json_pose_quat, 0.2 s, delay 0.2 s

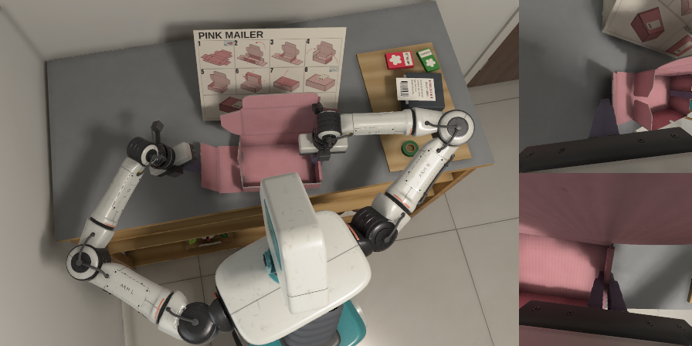R 318 -256 23, 0 0 -100, -42 -91 0, 9. L 456 59 32, -11 -48 -87, -21 -84 49, 0. Base. Camera -39 131 1373, 28 -15 -95, -47 -88 0
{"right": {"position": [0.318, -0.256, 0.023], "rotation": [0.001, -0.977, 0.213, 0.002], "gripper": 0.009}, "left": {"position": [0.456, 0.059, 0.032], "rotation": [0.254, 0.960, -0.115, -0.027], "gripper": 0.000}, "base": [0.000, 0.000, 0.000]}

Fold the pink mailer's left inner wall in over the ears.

{"right": {"position": [0.319, -0.257, 0.013], "rotation": [0.001, -0.977, 0.213, 0.003], "gripper": 0.000}, "left": {"position": [0.442, 0.027, 0.057], "rotation": [0.232, 0.963, -0.136, -0.033]}}
